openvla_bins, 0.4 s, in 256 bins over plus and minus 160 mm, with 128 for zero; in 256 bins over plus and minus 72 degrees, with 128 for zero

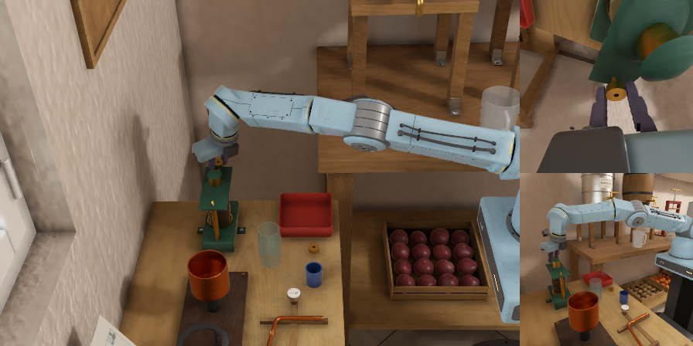R -93 -32 1731, -9 61 79, -84 38 -39, 25. Camera 1224, -6 -78 -62

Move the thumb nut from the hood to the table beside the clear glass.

128 124 125 128 128 128 59
